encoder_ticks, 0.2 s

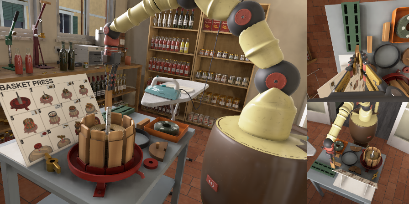R joints 52 37 21 60 0 61 -95, 483 -582 210, 0 -1 -100, -68 73 -1, 8. Torso joints 255. Base. Camera 644 466 460, -36 -89 -29, -93 34 11
2640,2467,2286,2733,2044,2746,970,8,255,0,0,2048

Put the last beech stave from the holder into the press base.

2620,2423,2283,2761,2045,2773,1027,0,255,0,0,2048
